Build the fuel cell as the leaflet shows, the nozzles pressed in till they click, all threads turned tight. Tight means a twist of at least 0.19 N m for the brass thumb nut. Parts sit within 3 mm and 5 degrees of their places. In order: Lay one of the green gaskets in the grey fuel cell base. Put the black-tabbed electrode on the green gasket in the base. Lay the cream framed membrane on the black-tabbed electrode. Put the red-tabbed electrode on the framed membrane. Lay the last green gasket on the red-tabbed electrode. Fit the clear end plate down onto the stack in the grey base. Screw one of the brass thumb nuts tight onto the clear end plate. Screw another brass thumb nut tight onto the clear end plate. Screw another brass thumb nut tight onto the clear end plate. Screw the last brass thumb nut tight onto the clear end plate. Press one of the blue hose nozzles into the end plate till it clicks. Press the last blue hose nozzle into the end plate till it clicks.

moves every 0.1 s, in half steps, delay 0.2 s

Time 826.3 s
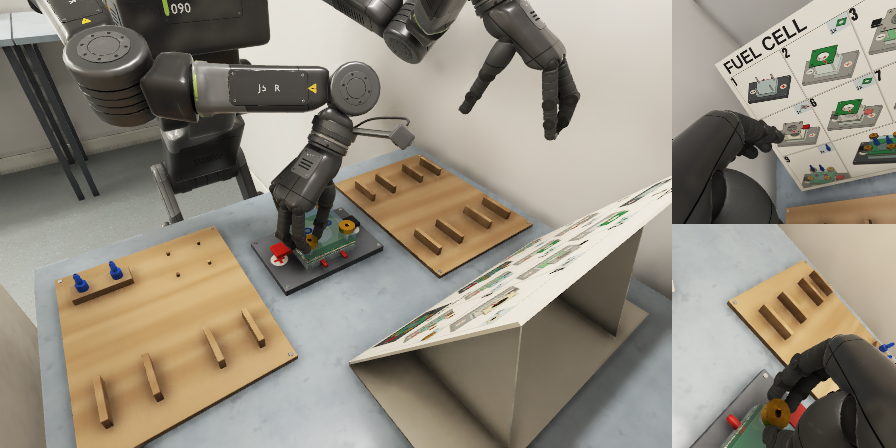C540 R490596358500600500434500425017t514530624i524562625m505562625r490542556l478542551e429542375 L558551373500600500420500560096t515512623i521394624m504394625r487393622l472395602e538543456

R500498500500444500500t500499500i500501500m500501500
R500498500500406500500t500498500i500501500m500501500
R497496501500384500500t500497500i500502500m500502500e415476443
R496496502500380500500t500496500i500503500m500503500
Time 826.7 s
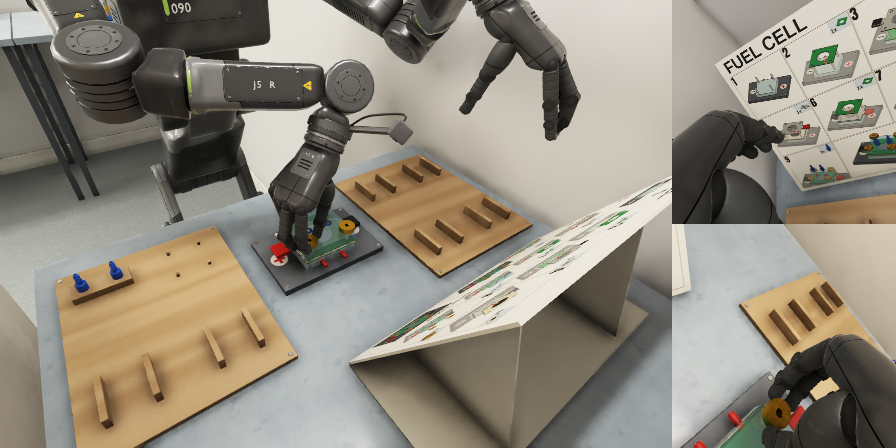C540 R491596358500600500448500414020t514529625i524565625m505563625r490542556l478542551e425540372 L559552373500600500420500560096t515512623i521394624m504394625r487393622l472395602e538543456

R496498502500378500500m500503499e403468451
R497498501499378497500i500502500m500502500r500499502l500499501
R497496501501380498500m501501500r500499504l500499504
R497496501501382498500t501501500l500499503e422470476
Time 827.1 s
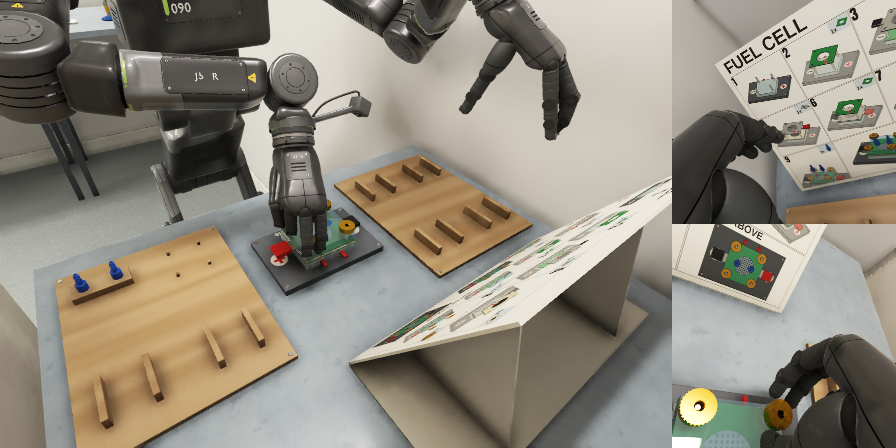C540 R491596358499600500537500407028t514525625i524567626m505567625r490542556l478542551e403534360 L558551373500600500420500560096t515512623i521394624m504394625r487393622l472395602e538543456

R497498501501398498500r500499506l501499505
R498496496499412497500
R499498497501422498500r500499505l501499504
R499496497501428498500r500500502l500500502
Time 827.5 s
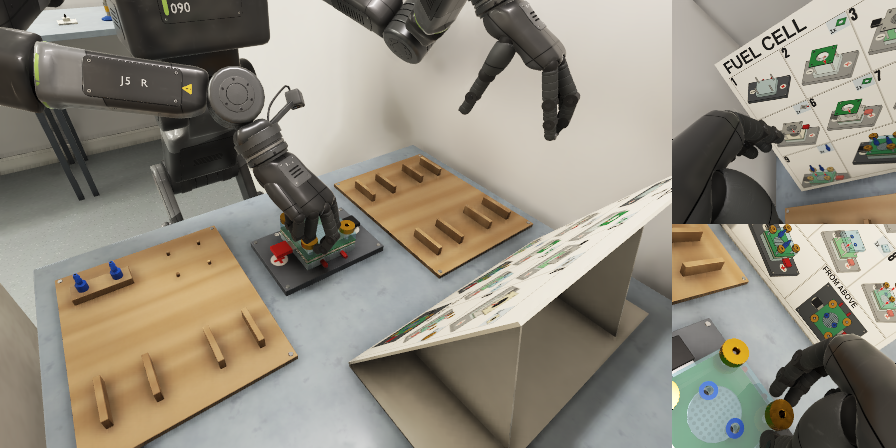C540 R490596358499600500588501453028t515525624i524568625m506568625r490541561l478540555e393529357 L558552373500600500420500560096t515512623i521394624m504394625r487393622l472395602e538543456

R501496498498432499500r500500502
R500496500498432499500l500500501
R499498502500430500500
R499498502500420500500e531564518
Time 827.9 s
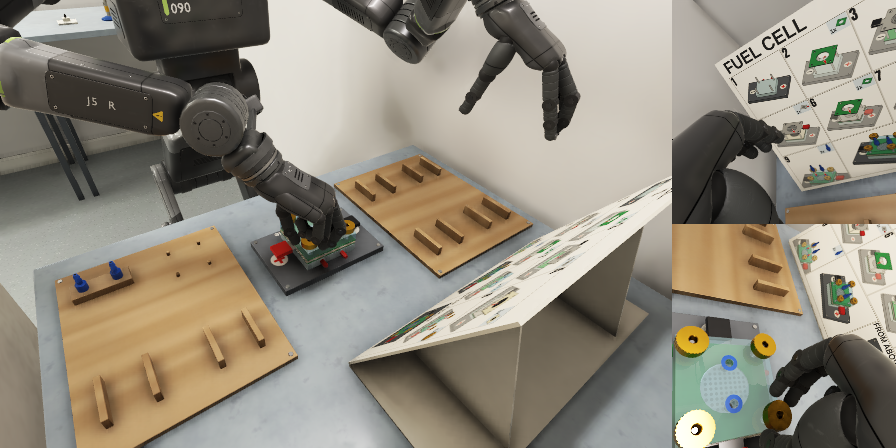C540 R490596358500600500600500502027t515526624i524568625m506568625r490540565l478539559e391527356 L558552373500600500420500560096t515512623i521394624m504394625r487393622l472395602e538543456

R501498503499412497500e551576527
R498500503501400498500e580556535
R496500502500390500500
R498498503500406500500
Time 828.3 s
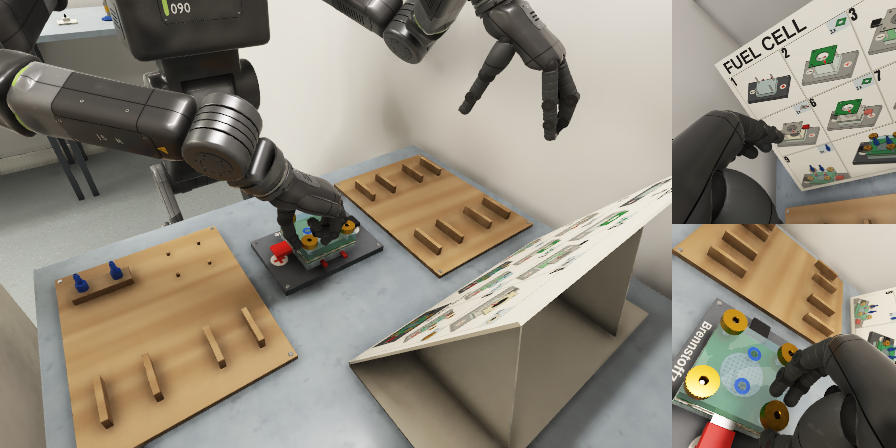C540 R491596358500600500581500559027t515526624i524568625m506568625r490540566l478539560e401539361 L558552373500600500420500560096t515512623i521394624m504394625r487393622l472395602e538543456

R499496504498448499500
hold
hold
hold
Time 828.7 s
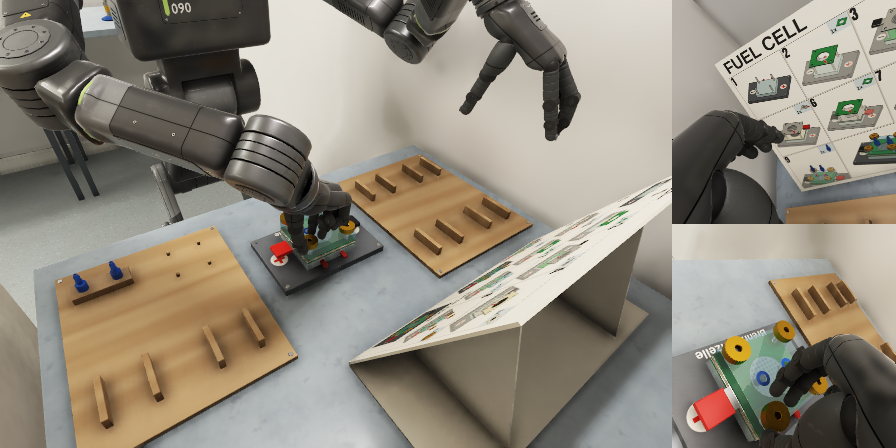C540 R491596358501600501542499591028t515525625i524568625m506568625r490540566l478539560e414539365 L559552373500600500420500560096t515512623i521394624m504394625r487393622l472395602e538543456

hold
hold
R499498502500502500500t500506500i499495500m500495500
R497498501500504500500
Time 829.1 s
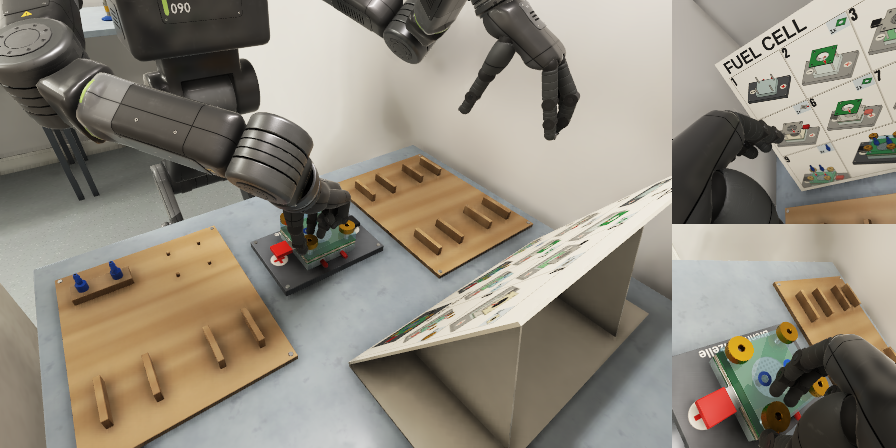C540 R490596358500600500541500591028t515525625i524568625m506568625r490540566l478539560e414538365 L558552373500600500420500560096t515512623i521394624m504394625r487393622l472395602e538543456

R497498501500510500500t500501500i500495500m500495500
R499498502500524500500i500495500m500495500
R499498502500558500500i500494500m500495500
R497498501500592500500i500500499m500495500
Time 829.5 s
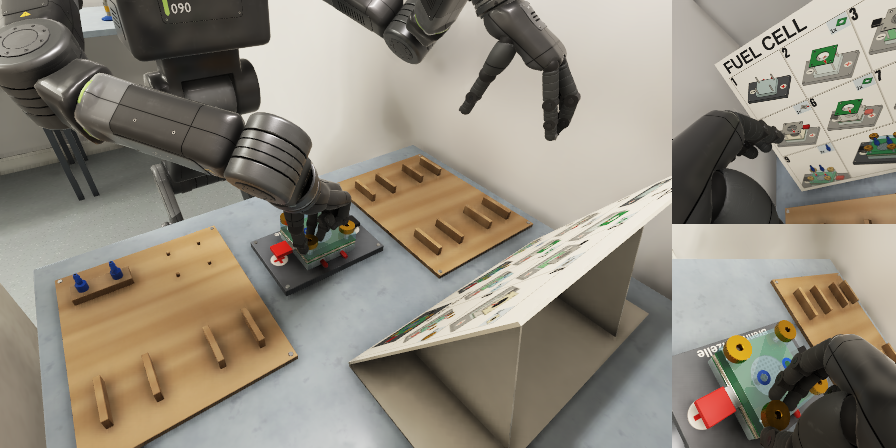C540 R490596358500600500544500590021t515528625i524564626m506563625r490540566l478539560e413539365 L558552373500600500420500560096t515512623i521394624m504394625r487393622l472395602e538543456

R494498501500604500500t501509498i499497499m500499499r500500499l501500499e400504473
R494498501501598498500t502516496i499494498m500496497r500500497l501500497
R494498501501588498500t503520494i498491497m500493495
R498498503500584500500i498490497m499491496r500500497l501500497
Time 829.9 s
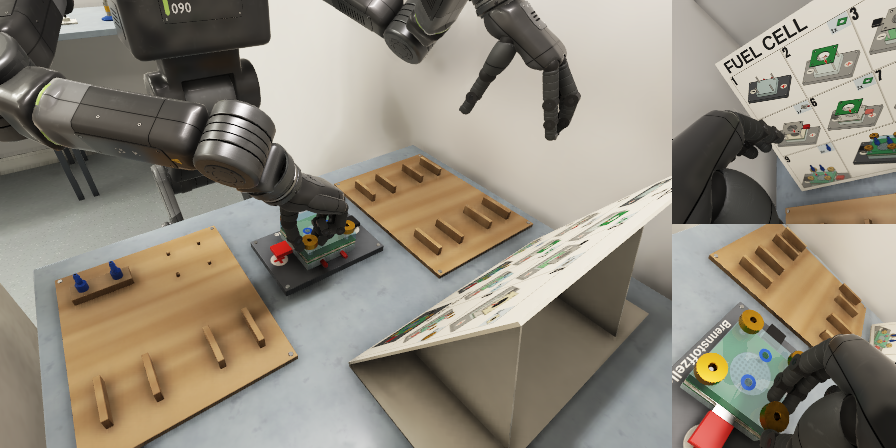C540 R491596358499600499583501556020t514527625i524562625m506561626r490540566l479539560e398541360 L558552373500600500420500560096t515512623i521394624m504394625r487393622l472395602e538543456

R498498503500582500500t504516495r500500497l501500498e476498496
R498498503500582500500l501500498
R498498503500588500500r500500497l500500498
R498498503500592500500
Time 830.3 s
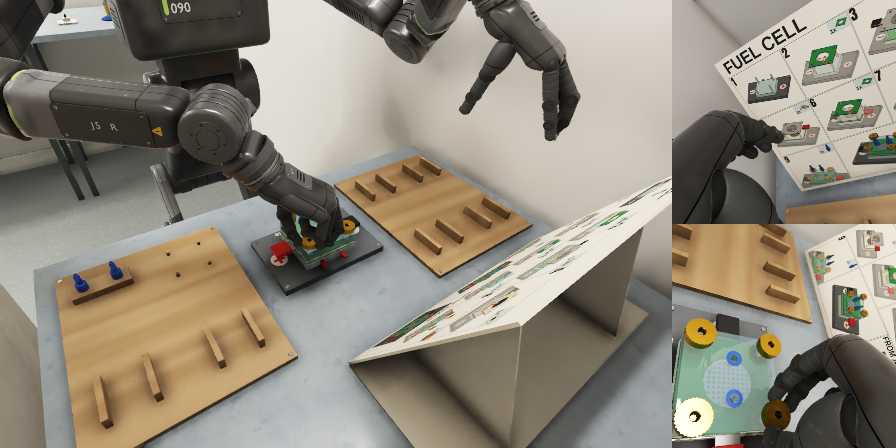C540 R490596358499600500600501501017t514530624i523562626m506562625r490540562l479539556e389539358 L558552373500600500420500560096t515512623i521394624m504394625r487393622l472395602e538543456

R499498504500602500500i499489496r500501497l500500498
R501498503500612500500
R501498503500620500500e584530530
R501498503499622502500r500501498l500501499
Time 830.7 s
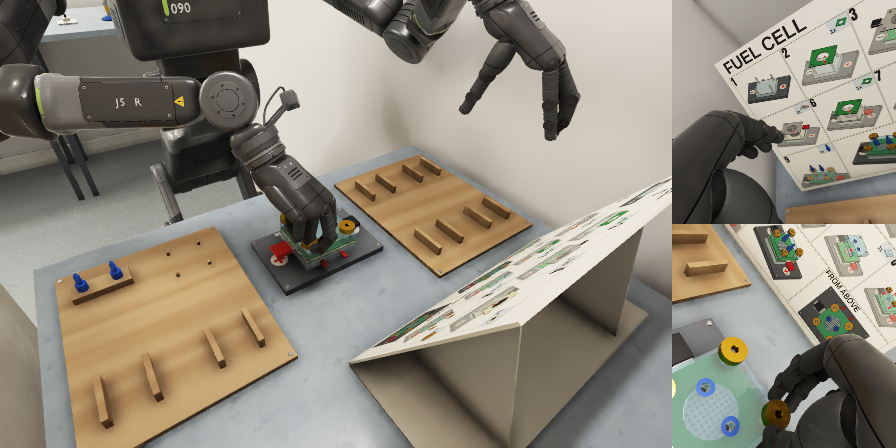C540 R490596358500600501581501442017t514530624i524563626m505562625r490540559l479539554e391543360 L558552373500600500420500560096t515512623i521394624m504394625r487393622l472395602e538543456

R499498504499622502500
R499498504499624502500e609518557
R499498504501622503500t504517495r499501499l500501499e607492553
R499498504501622503500e608458544
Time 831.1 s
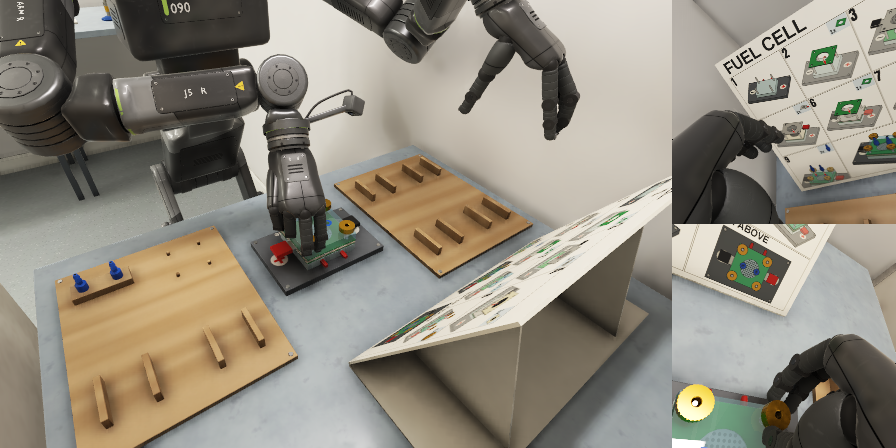C540 R490596357501600501513501401017t514529624i524561625m505561625r490541557l479540552e409550367 L558551373500600500420500560096t515512623i521394624m504394625r487393622l472395602e538543456

R499498504501594503500e579450529
R499496504499548502500
hold
hold
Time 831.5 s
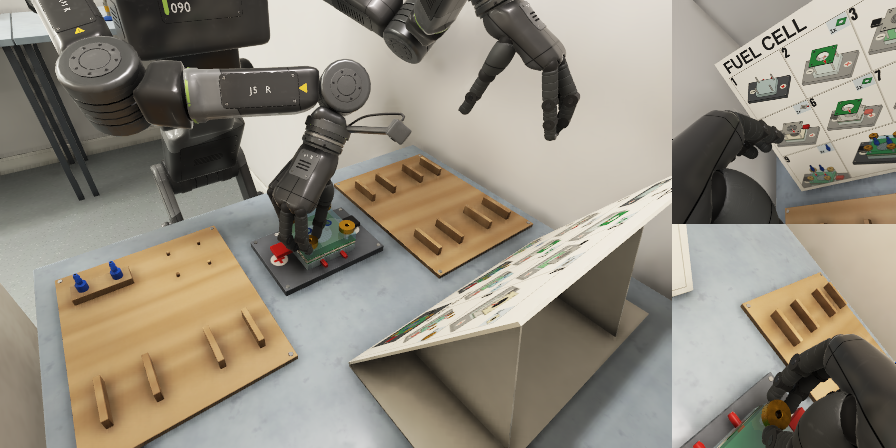C540 R490596358501600500439500421017t515529624i525562625m505561625r490542556l478541551e427544375 L558552373500600500420500560096t515512623i521394624m504394625r487393622l472395602e538543456

hold
R501498503502490501500t502511497i498493498m500494498r500501500e499488494
R501498503500474500500t500503499i499498499m500498499r500501500
R501496503500438500500t500499500i500501500m500501500r500499500
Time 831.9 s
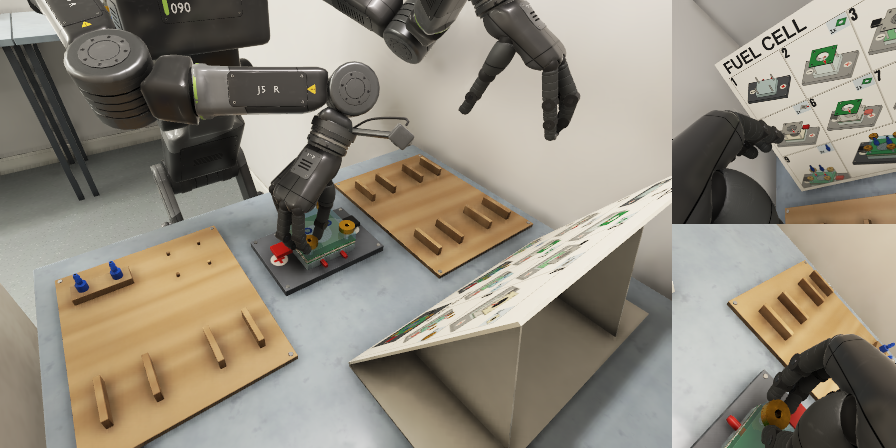C540 R490596358500600500434500425017t515529624i525562625m505561625r490542556l478541551e428543376 L558552373500600500420500560096t515512623i521394624m504394625r487393622l472395602e538543456

R501496503500402500500t500498500m500501500r500499500e433482450
R499496502500382500500t500498500i500501500m500502500
R497498501500378500500t500497500i500502500e405470444
R499498502500380500500i500503500m500502499
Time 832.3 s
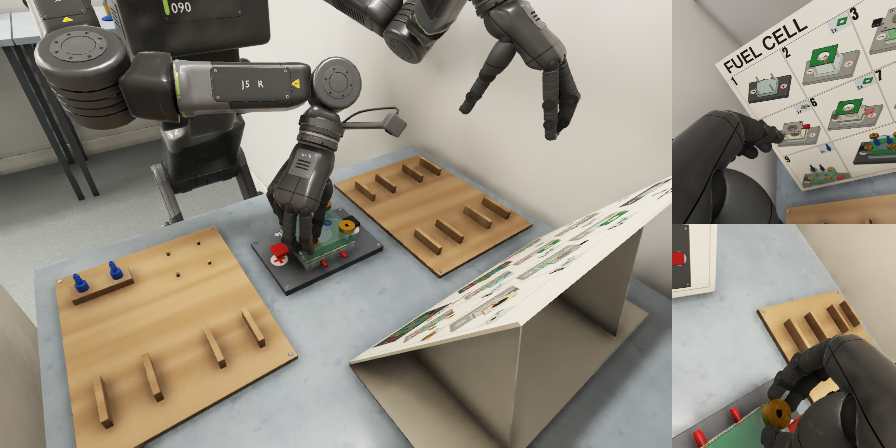C540 R491596358500600500467500406020t515528624i525564626m505563626r490542556l478541551e421541370 L559552373500600500420500560096t515512623i521394624m504394625r487393622l472395602e538543456

R499498502500380500500t500499500
R496496502501378498500m500501500e410470468
R496496502501384498500
R497496501501396498500i500501500m501502500r500499502l501498502
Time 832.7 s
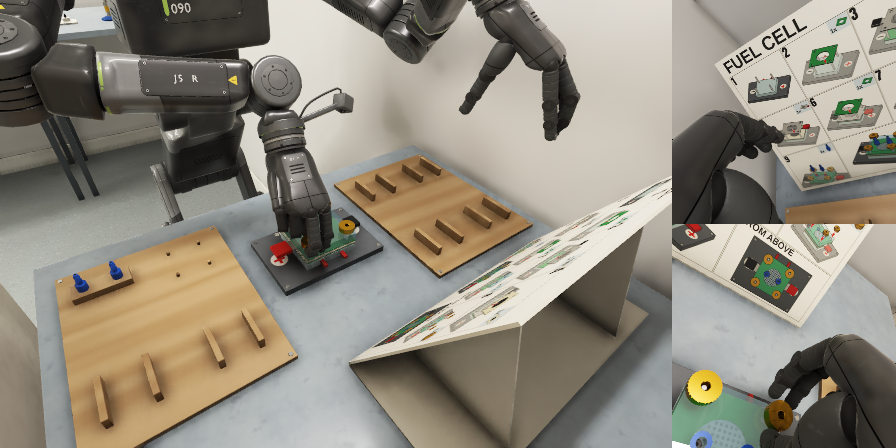C540 R491596358499600500549500413025t515526624i525566625m505566625r490542556l478541551e402536360 L558552373500600500420500560096t515512623i521394624m504394625r487393622l472395602e538543456

R498498499501414498500
R498498499499422497500l500500502e487474494
R498498499499426497500r500500502l500500503
R499496497498430499500l500500503
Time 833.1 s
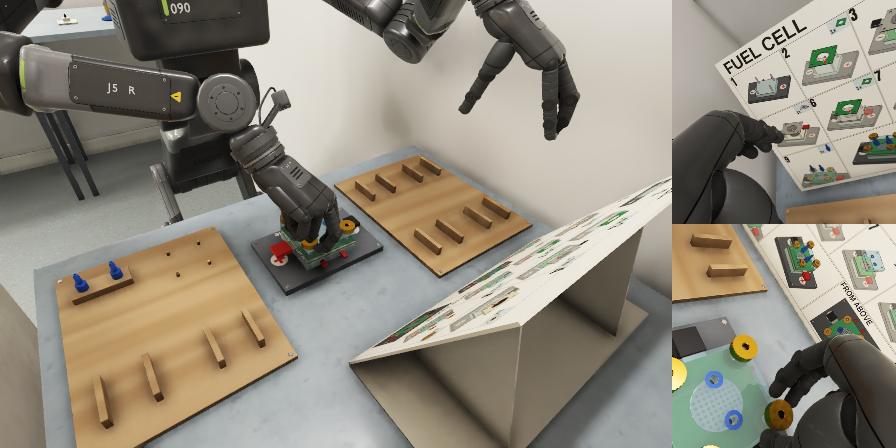C540 R490596358499600500594501467027t515526624i525567626m506567625r490541558l479539553e391530356 L558551373500600500420500560096t515512623i521394624m504394625r487393622l472395602e538543456

R500498500500432500500i499500500r500501504l501499504
R501498503500426500500r500500504l501500504e524540511
R501498503501418498500l501499502e537564520
R499496502501410498500r500500502l500500502e559566527
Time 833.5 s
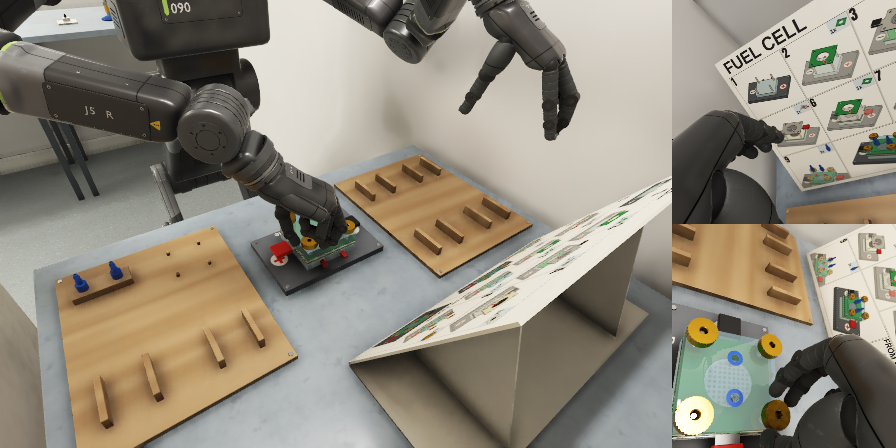C540 R490596358499600500599501515027t515526624i524568626m506568625r490541561l478539556e392529356 L558552373500600500420500560096t515512623i521394624m504394625r487393622l472395602e538543456

R496498502500398500500r500500502
R498500503498390499500
R499498504499414497500
R499496504498456499500r500499501
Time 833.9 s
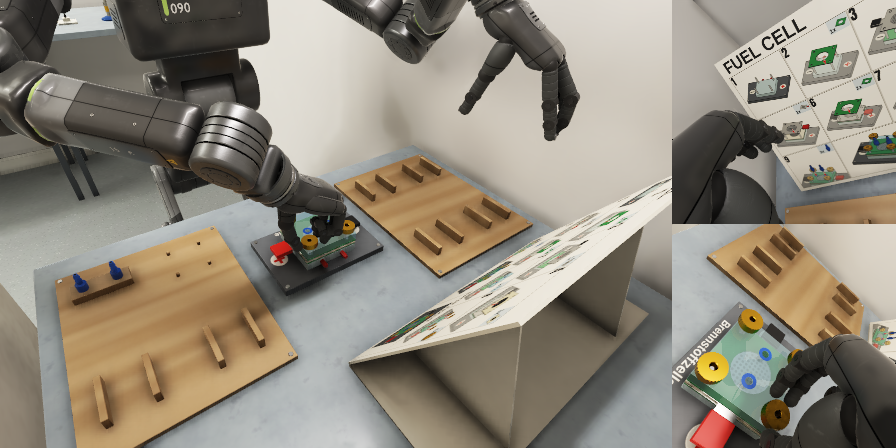C540 R490596357500600500572500569027t515526624i524568626m506568625r490541564l479539559e402539361 L558552373500600500420500560096t515512623i521394624m504394625r487393622l472395602e538543456

hold
hold
hold
hold
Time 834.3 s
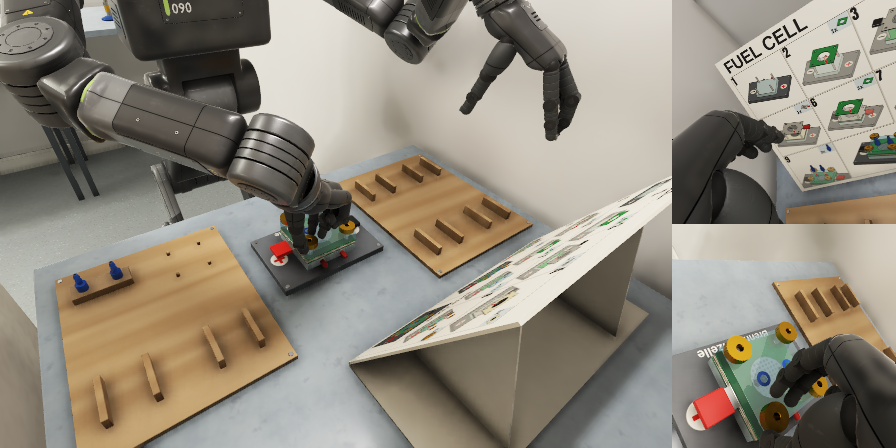C540 R491596358501600500540500591027t515525624i524568626m506568625r490540566l478539560e414538365 L559552373500600500420500560096t515512623i521394624m504394625r487393622l472395602e538543456

R499498502500502500500i500498500
R499498502500506500500t500504500i500495500m500496500
R497498501500512500500i500495500
R497498501500522500500t500499500i500494500m500496500
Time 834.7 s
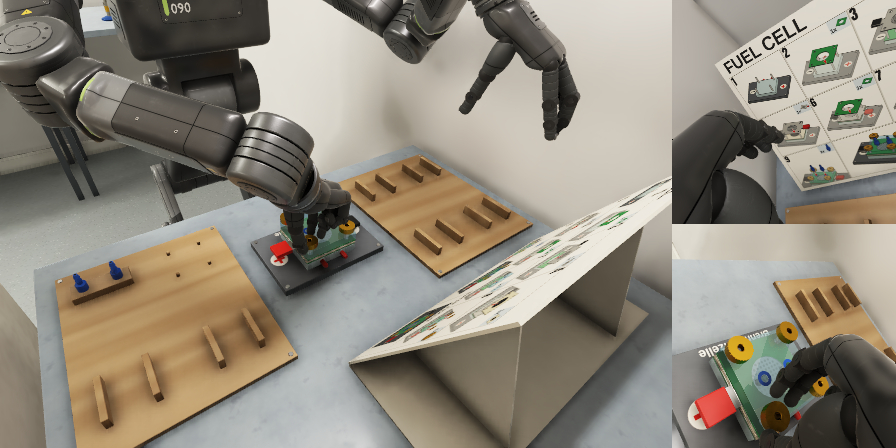C540 R491596358500600500541500591027t515525624i524567626m506568625r490540566l479539560e414538365 L558552373500600500420500560096t515512623i521394624m504394625r487393622l472395602e538543456

R497498501500556500500i500494500m500496500
R497498501500590500500i500500499m500496500e406506471
R496498499500600500500i500501499m500496500
R496498499501594498500t500503500i499496499m500499500
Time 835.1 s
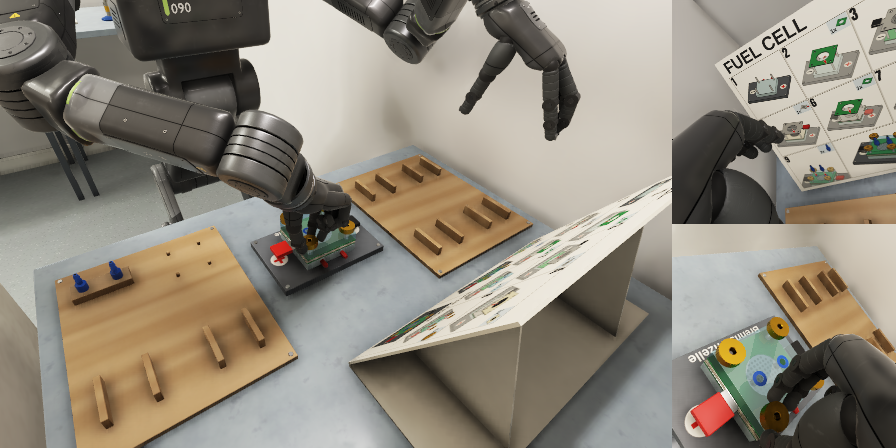C540 R491596358500600500558500582022t515525624i524561626m506563625r490540566l479539560e408539363 L559552373500600500420500560096t515512623i521394624m504394625r487393622l472395602e538543456

R497498501501588498500t501510498i499492499m500496498r500500498l500500498
R497498501500584500500t501515496i498489497m500493496r500500497l501500497
R498498499500580500500t501516496i498490497m500491496r500500497
R498498499500580500500r500500497l501501497
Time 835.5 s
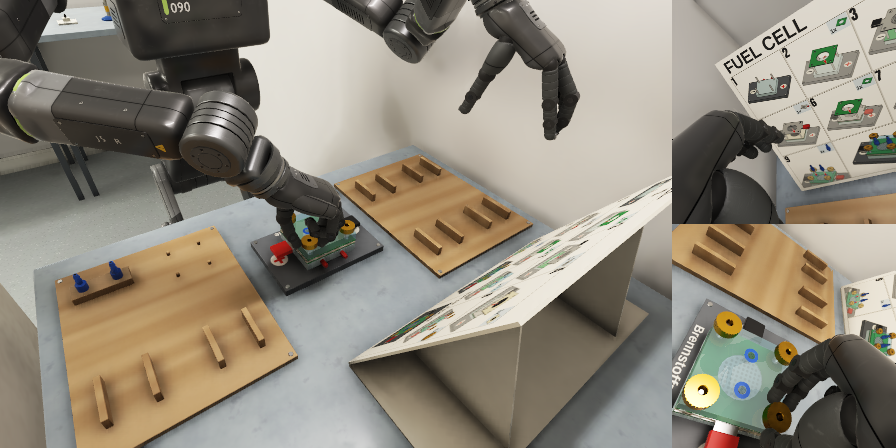C540 R491596358500600500595500530019t515527624i524560626m506562626r490540566l478539559e392538359 L558552373500600500420500560096t515512623i521394624m504394625r487393622l472395602e538543456

R497498498498582499500t502514496r500500497
R497498498498588499500t502512497m499492497r500500497l500500498
R496498499500596500500t502513496m499491496r500500497l500500498
R496498499500608500500l500500498
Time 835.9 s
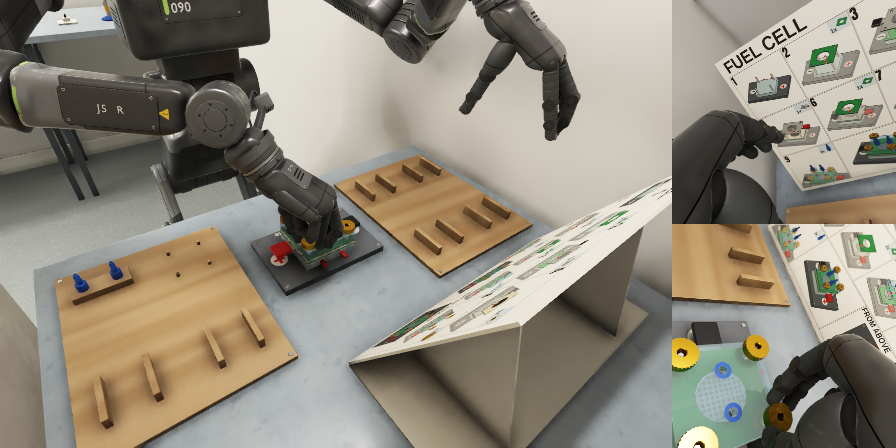C540 R491596358500600500597500475017t515529624i524559626m507563625r490540561l479540555e389537358 L559552373500600500420500560096t515512623i521394624m504394625r487393622l472395602e538543456

R496500499499616502500r500501497l500501498
R496500499501622503500i498490496l500501498e595530535
R494498501501624503500
R494498501501624503500
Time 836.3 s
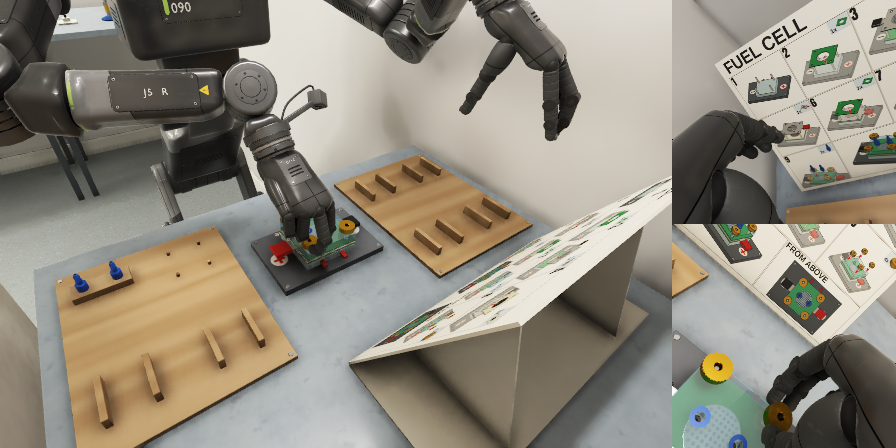C540 R491596358501600500557500418017t516529624i524560626m506562625r490540558l479540553e398544361 L559552373500600500420500560096t515512623i521394624m504394625r487393622l472395602e538543456

R495500504501622503500r500502499l500501499e603506555
R494500506502622504500e600474548
R496498507501604503500e588456538
R496498507501562503500e552470523
